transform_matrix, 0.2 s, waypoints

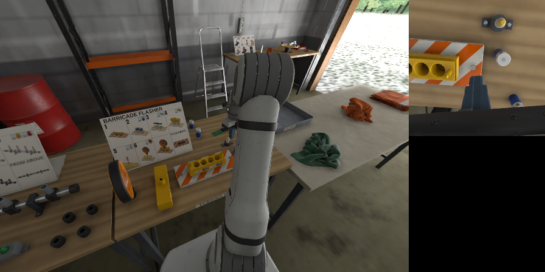R 508 -246 1025, 1 0 -100, 18 -98 0, 0. Base. Camera 1 119 1558, 69 -29 -66, -38 -92 0
matrix: 0.983 0.182 0.006 0.508 0.182 -0.983 -0.003 -0.246 0.005 0.004 -1.000 1.025; gripper: 0.000
base: 0.000 0.000 0.000

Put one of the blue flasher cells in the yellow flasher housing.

matrix: 0.996 0.086 -0.003 0.517 0.086 -0.996 0.001 -0.286 -0.003 -0.001 -1.000 1.001; gripper: 0.040
